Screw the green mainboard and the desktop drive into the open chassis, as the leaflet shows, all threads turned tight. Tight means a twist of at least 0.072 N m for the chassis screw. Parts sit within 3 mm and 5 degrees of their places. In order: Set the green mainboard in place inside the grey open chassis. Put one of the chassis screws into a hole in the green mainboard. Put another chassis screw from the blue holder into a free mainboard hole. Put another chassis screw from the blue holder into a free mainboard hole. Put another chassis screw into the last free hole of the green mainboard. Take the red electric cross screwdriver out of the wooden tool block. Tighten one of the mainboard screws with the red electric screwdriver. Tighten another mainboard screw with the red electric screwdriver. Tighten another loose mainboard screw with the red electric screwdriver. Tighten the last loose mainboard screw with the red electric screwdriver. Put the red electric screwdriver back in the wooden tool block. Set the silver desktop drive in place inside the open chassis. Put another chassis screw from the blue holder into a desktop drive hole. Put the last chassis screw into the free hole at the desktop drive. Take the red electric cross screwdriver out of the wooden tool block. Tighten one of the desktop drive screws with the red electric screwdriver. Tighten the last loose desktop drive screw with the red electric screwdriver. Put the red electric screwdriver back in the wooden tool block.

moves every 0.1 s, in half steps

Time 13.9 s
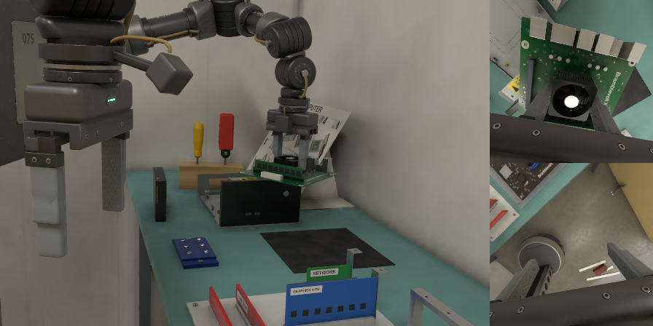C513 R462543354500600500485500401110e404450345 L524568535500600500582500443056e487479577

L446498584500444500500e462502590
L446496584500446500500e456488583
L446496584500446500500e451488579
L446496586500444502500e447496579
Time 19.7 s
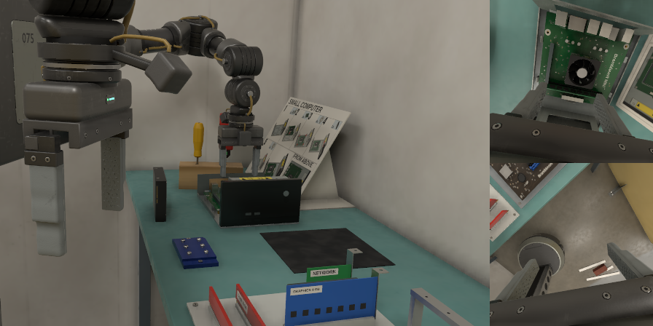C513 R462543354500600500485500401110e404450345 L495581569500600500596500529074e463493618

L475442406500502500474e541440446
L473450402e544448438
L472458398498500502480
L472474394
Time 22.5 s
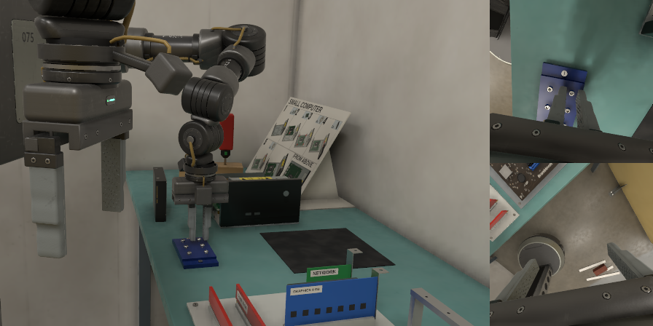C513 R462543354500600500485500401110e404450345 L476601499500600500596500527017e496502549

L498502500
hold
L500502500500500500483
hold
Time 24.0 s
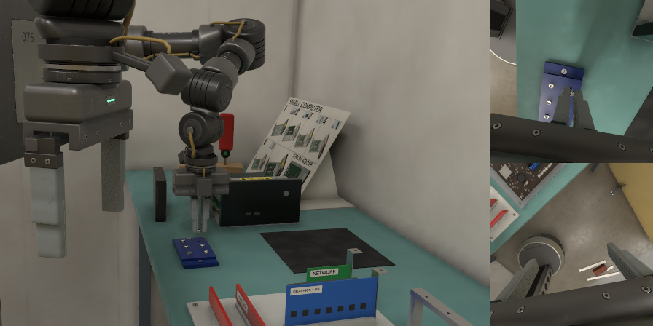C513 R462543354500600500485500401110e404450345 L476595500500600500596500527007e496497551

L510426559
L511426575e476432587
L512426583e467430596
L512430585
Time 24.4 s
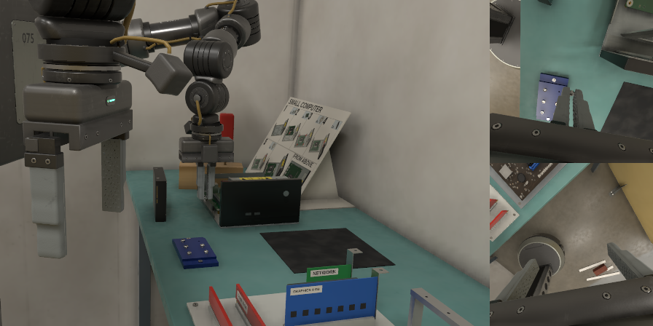C513 R462543354500600500485500401110e404450345 L478582512500600499596500527007e491484567

L515436589
L515456595
L516476603
L516500605
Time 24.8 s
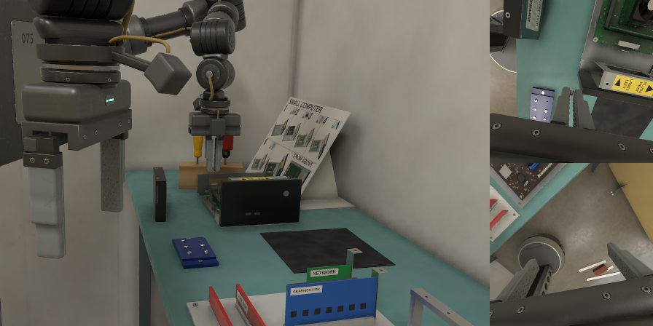C513 R462543354500600500485500401110e404450345 L481570533500600499596500527007e481478590

L516520601e451524593
L512548583
L510572561
L506586542
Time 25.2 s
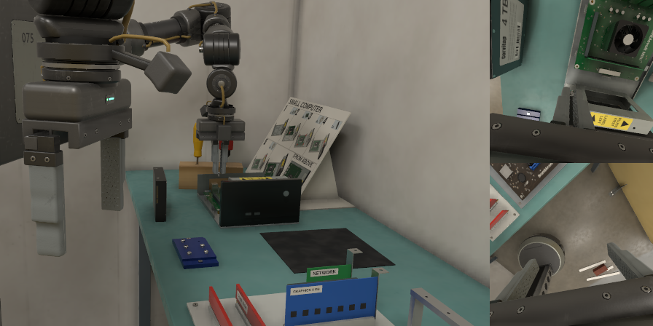C513 R462543354500600500485500401110e404450345 L484576549500600499596500527007e474486605

L505584530
L502562518
L501536508
L500512500
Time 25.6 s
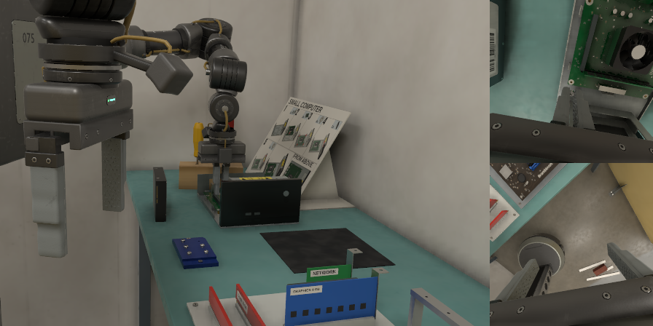C513 R462543354500600500485500401110e404450345 L485591554500600500596500527007e474496608

hold
L500500498
hold
hold
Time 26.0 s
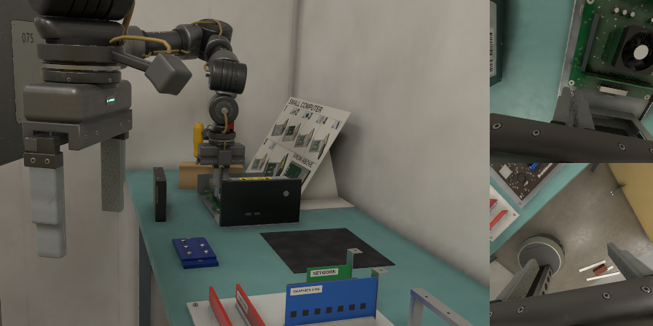C513 R462543354500600500485500401110e404450345 L484592554500600500596500527007e474496607

L500510500
L498520500
L498530500e507514491
L498534500
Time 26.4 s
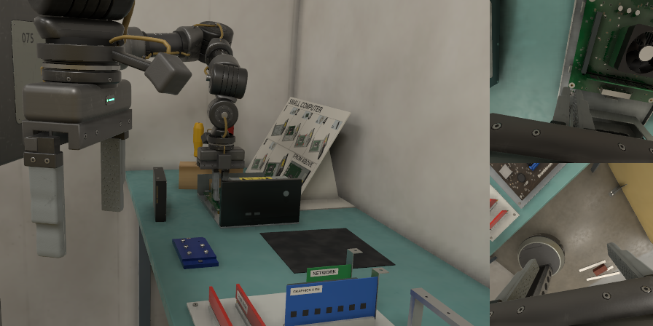C513 R462543354500600500485500401110e404450345 L484595554500600500596500527007e475498607

L500530500
L500522500
L500514500
L500508500
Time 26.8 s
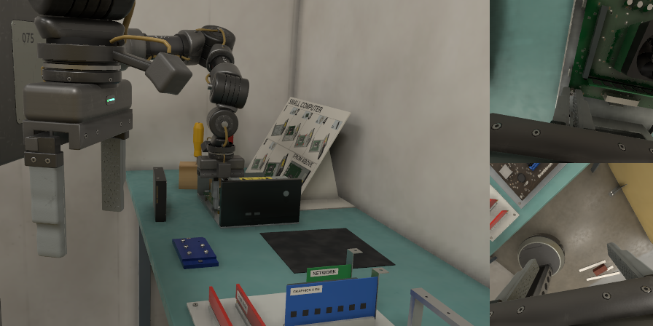C513 R462543354500600500485500401110e404450345 L484600554500600500596500527007e475501606

hold
hold
L500502500500500500510
L500502500500500500508
hold
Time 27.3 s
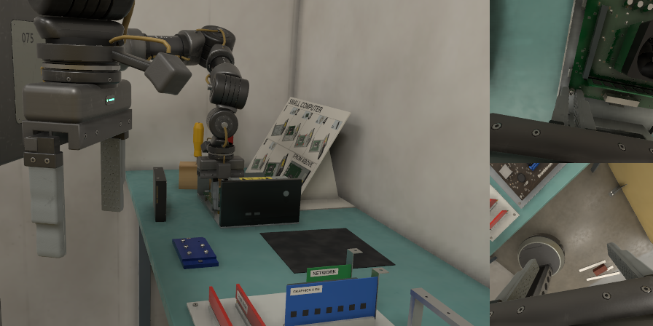C513 R462543354500600500485500401110e404450345 L484600554500600500596500527017e476501606

hold
hold
hold
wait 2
L500490500
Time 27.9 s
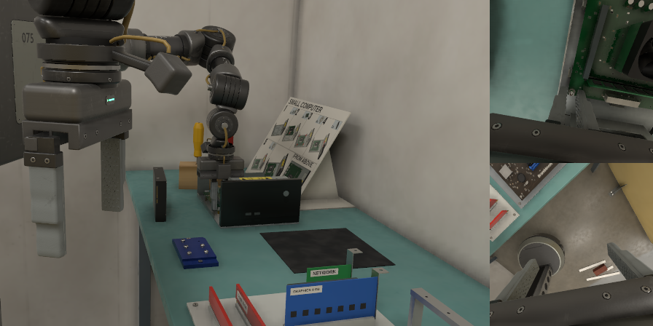C513 R462543354500600500485500401110e404450345 L484601554500600500596500527015e476501606

L500476500
L500454498
L498434496
L499416488
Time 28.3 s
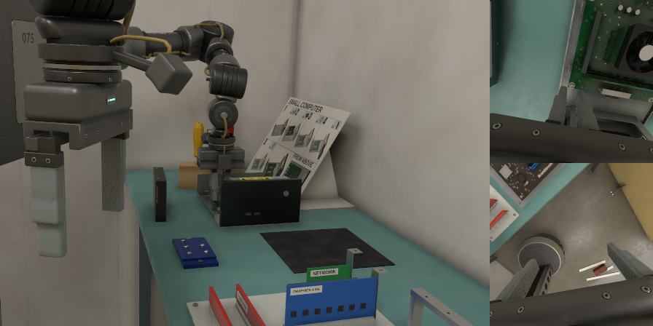C513 R462543354500600500485500401110e404450345 L484593554500600500596500527015e474496607

L498406478e497432488
L496406462e505426471
L495416446
L492446420
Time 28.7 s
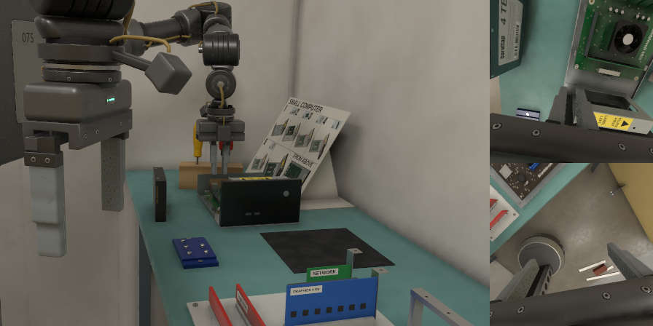C513 R462543354500600500485500401110e404450345 L484575547501600500596499527015e475483602

L492472396
L491498384
L491508382e555492378
L489528389e549508379
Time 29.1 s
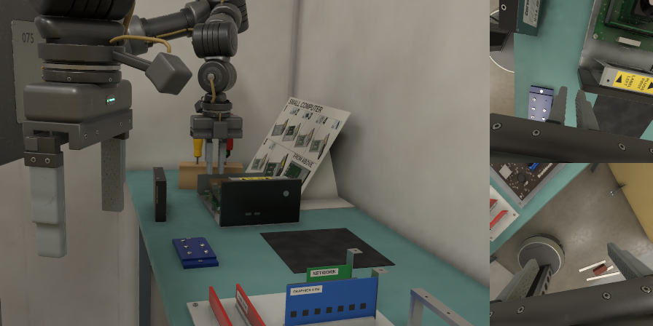C513 R462543354500600500485500401110e404450345 L482572525500600500596500527015e486479581

L490544394
L490560400
L493566402
L493566406
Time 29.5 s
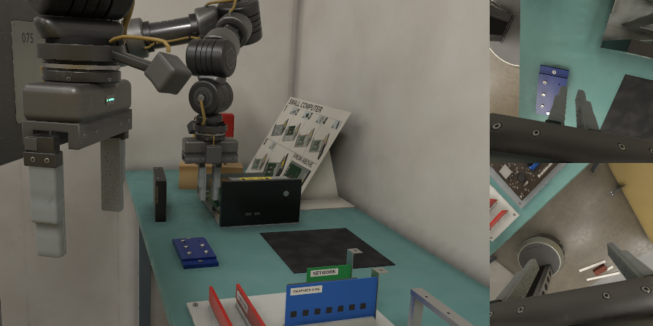C513 R462543354500600500485500401110e404450345 L480583505500600501596500527015e493487557

L492560414
L494544436
L496526462
L499510486e501502486
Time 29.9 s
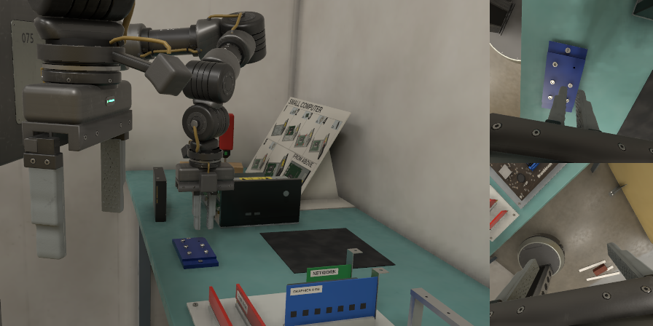C513 R462543354500600500485500401110e404450345 L479592491500600501596500527015e495495543

hold
hold
hold
hold
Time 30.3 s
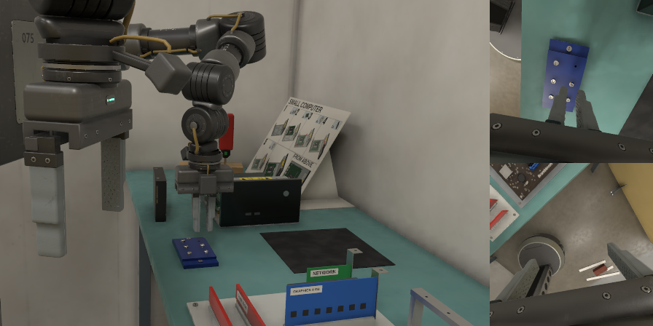C513 R462543354500600500485500401110e404450345 L479592491500600500596500527015e495495542

L500510502
L498522502
L498534502
L498540502
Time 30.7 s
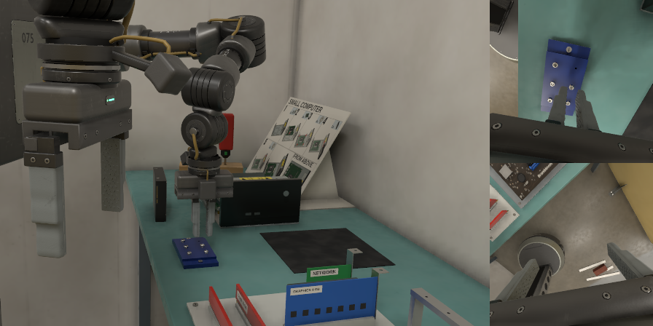C513 R462543354500600500485500401110e404450345 L479596491500600500596500527015e495498542

L500532502
L500518500
L500508500
hold
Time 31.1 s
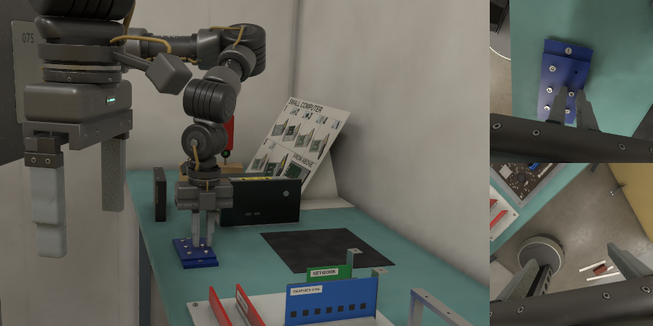C513 R462543354500600500485500401110e404450345 L479601491500600500596500527015e496502541

hold
hold
L500500500500500500485
hold
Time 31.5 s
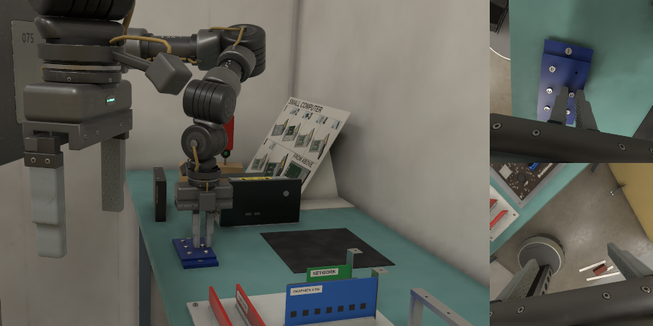C513 R462543354500600500485500401110e404450345 L479601491500600500596500527008e496502541

hold
hold
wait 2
L500492502
L500482502
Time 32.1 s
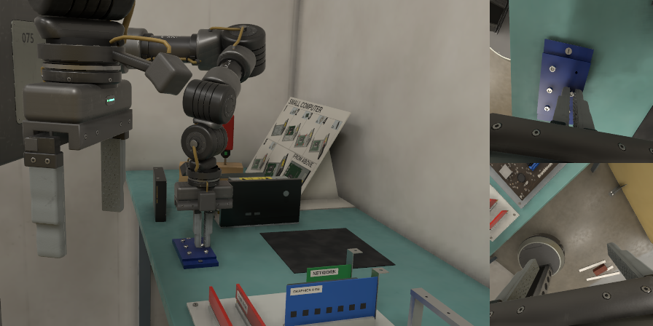C513 R462543354500600500485500401110e404450345 L479601491500600500596500527007e496502541

L503464508
L508448517
L524440540
L538440563e491442575
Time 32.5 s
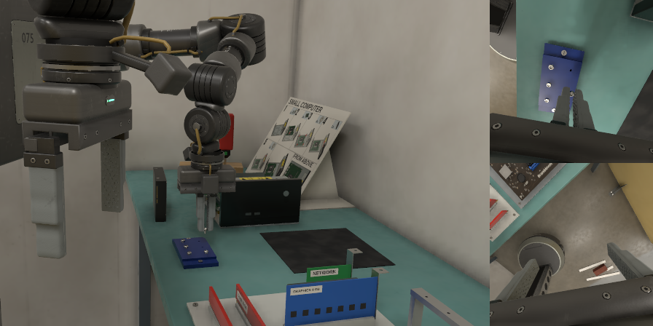C513 R462543354500600500485500401110e404450345 L481591495500600500596500527007e495495547

L548442580
L549444588
L549446590
L551444588
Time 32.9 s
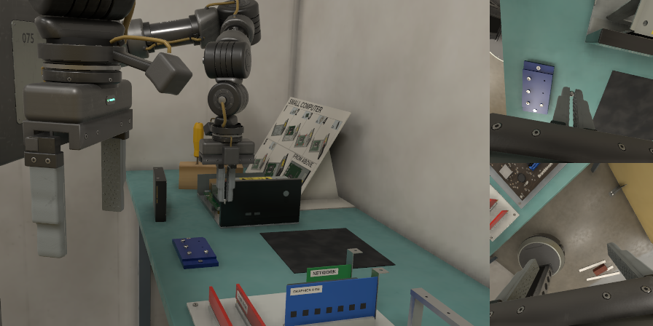C513 R462543354500600500485500401110e404450345 L490580511500600500596500527007e492485566

L553444587
L553450589e463466580
L553464593e463476574
L555478595e466490568
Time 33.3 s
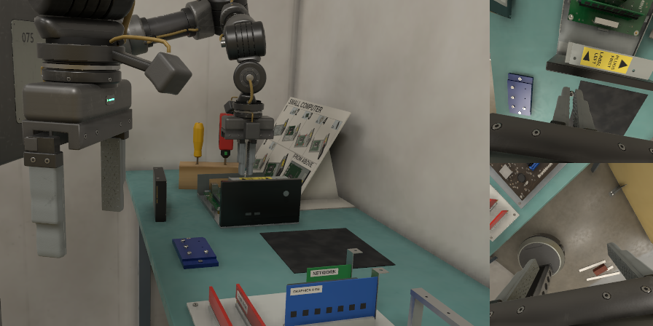C513 R462543354500600500485500401110e404450345 L501570529500600500596500527007e484478584

L556494597e470504563
L557502597e473508555
L557512597e477514548
L553524591e484522538
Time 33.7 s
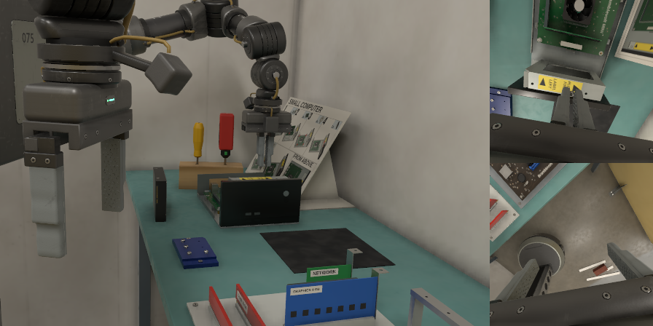C513 R462543354500600500485500401110e404450345 L511570547500600500596500527007e479480595

L546550580e494534525
L539574567e503544514
L529588549
L524584536
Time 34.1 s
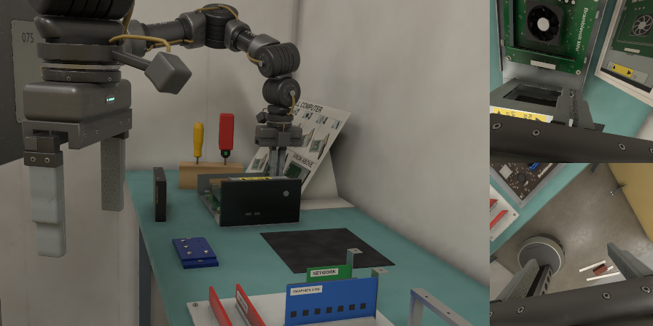C513 R462543354500600500485500401110e404450345 L520581562500600500596500527007e478488599

L512562521
L505536508
L500514500
hold
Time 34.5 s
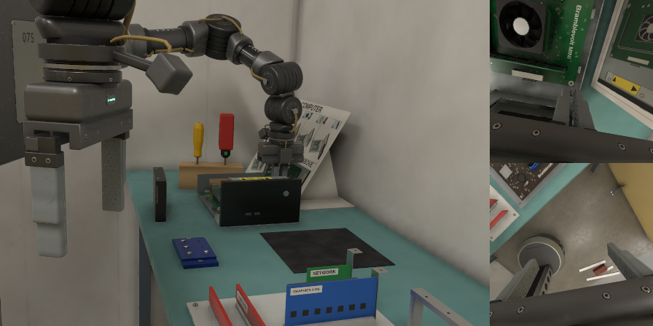C513 R462543354500600500485500401110e404450345 L522592566500600500596500527007e480494599

hold
hold
L500510500
L498520500
L498532500
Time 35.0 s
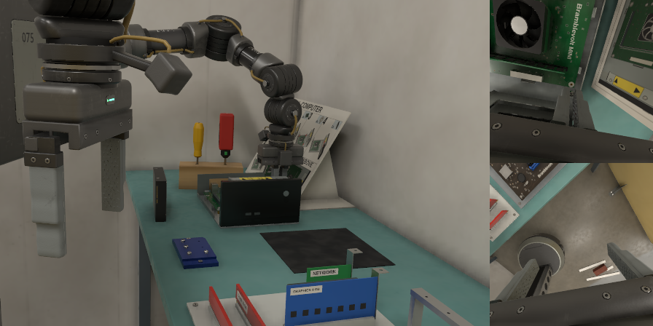C513 R462543354500600500485500401110e404450345 L522594566500600500596500527007e480495599

L498534500
L500530500
L500522500
L500512500
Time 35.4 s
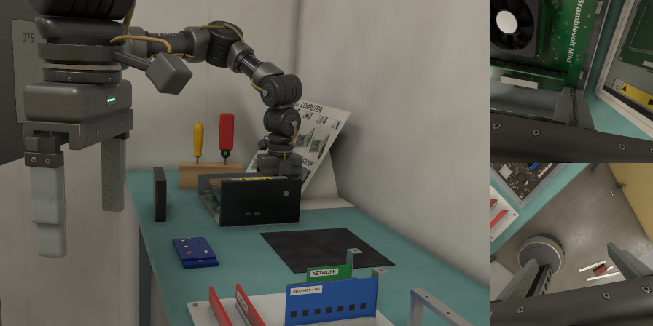C513 R462543354500600500485500401110e404450345 L522600566500600500596500527007e481499599

L498508500
hold
hold
L500502500500500502510
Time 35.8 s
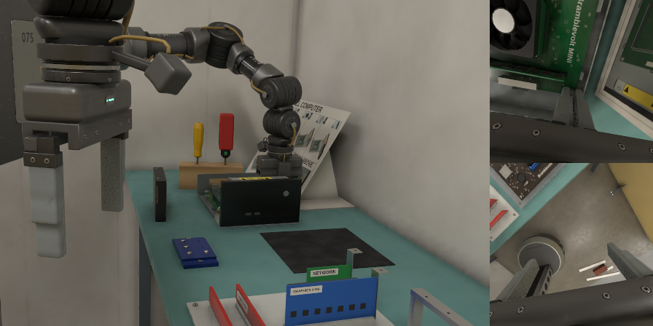C513 R462543354500600500485500401110e404450345 L522600566501600500596499527007e481499599

L500502500500500502508
L498504500
hold
hold
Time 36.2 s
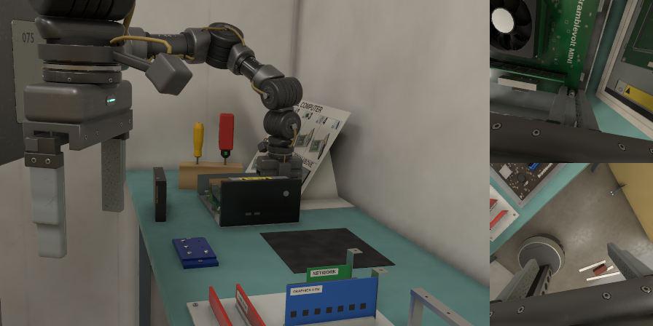C513 R462543354500600500485500401110e404450345 L522601566500600500596500527015e481499598

hold
L500488500
L502476500
L500456500e493470507
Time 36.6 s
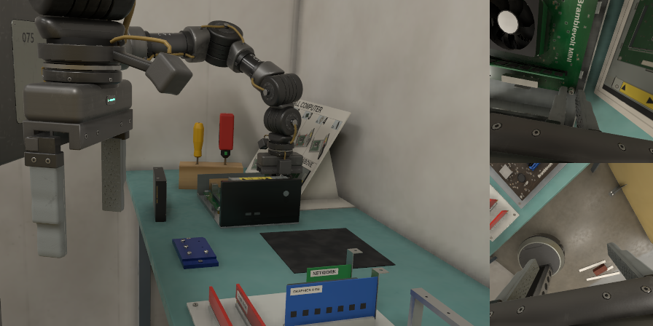C513 R462543354500600500485500401110e404450345 L522598566500600500596500527015e481498599

L498438498e489458509
L491420487e487448507
L482412476500502500500e486448505
L470410461e486448503
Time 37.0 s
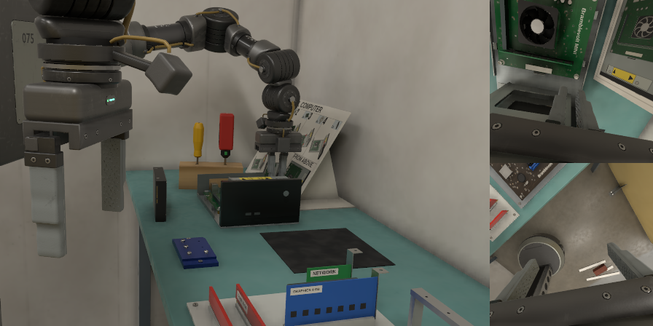C513 R462543354500600500485500401110e404450345 L519582563500600500597500526015e478489600

L461416449500502500500e490450497
L448442435500504500500e499462486
L438466420e508472475
L431488410500506502500
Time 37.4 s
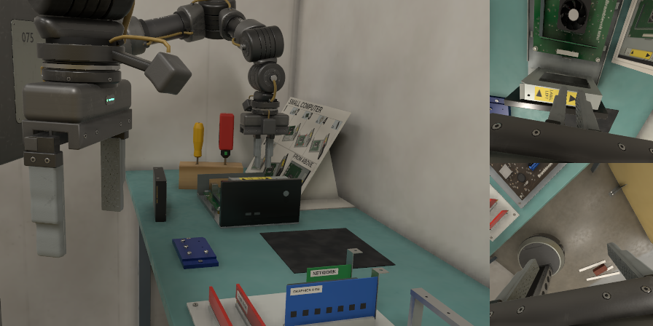C513 R462543354500600500485500401110e404450345 L508571549501600500597499524015e477481598

L431496408
L429500408500506502500
L427502407
L427506407498506502500e531488425
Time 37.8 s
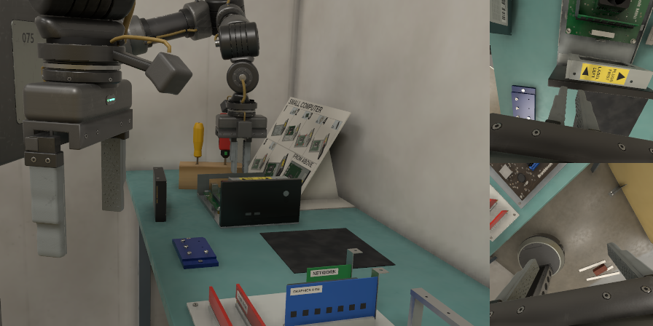C513 R462543354500600500485500401110e404450345 L494571530500600501598499521015e483479587

L431514410e532496419
L436532416500506500500
L438550420
L438560422498504500500
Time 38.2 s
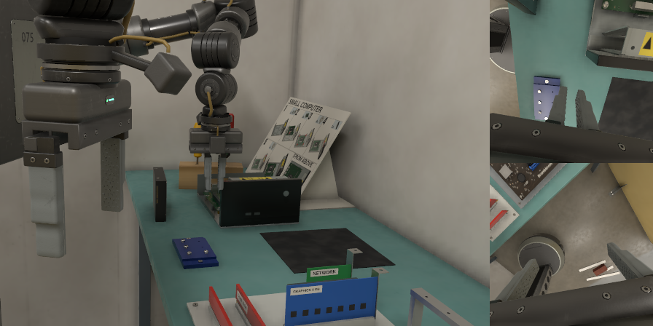C513 R462543354500600500485500401110e404450345 L481579513501600501599499517015e490481569

L440562423498504502500
L443562425
L447558431500504500500
L461540451e507532429
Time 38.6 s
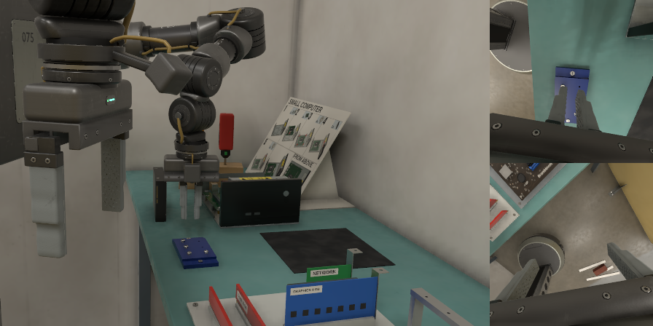C513 R462543354500600500485500401110e404450345 L470590499500600501599500515015e495492548

L475524472e502516456
L489510489498502500500
hold
hold
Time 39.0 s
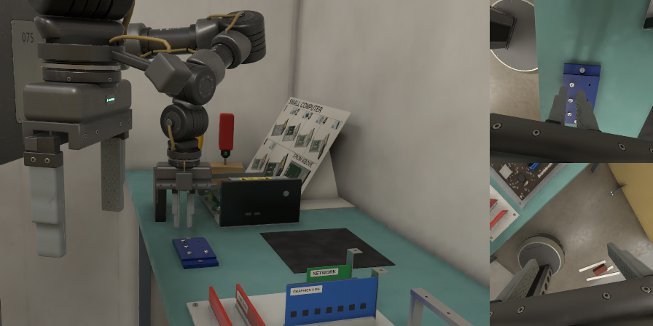C513 R462543354500600500485500401110e404450345 L468593497500600500599500514015e495494542

hold
hold
L500510500
L500522502
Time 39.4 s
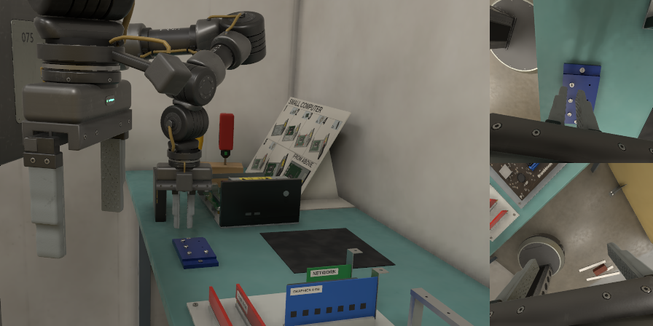C513 R462543354500600500485500401110e404450345 L468594497500600500599500514015e495495543

L500534504
L500538504
L500530502
L500518500
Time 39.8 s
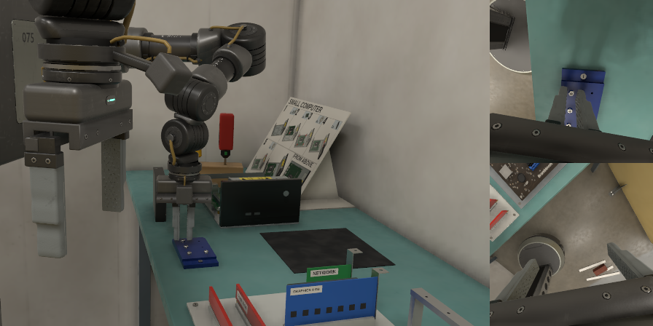C513 R462543354500600500485500401110e404450345 L468600497500600500599500514015e496501543

L500508500
hold
hold
L500500500500500500485
hold
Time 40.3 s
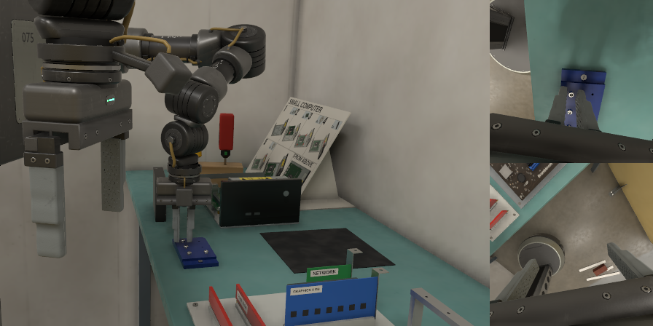C513 R462543354500600500485500401110e404450345 L468601497500600500599500514015e496502543

hold
hold
hold
hold
L500492500
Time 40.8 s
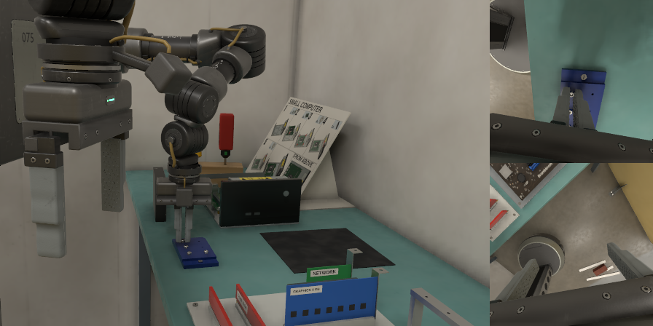C513 R462543354500600500485500401110e404450345 L468601497500600500599500514007e496502542

L500482502
L503462508
L508444517
L518432540
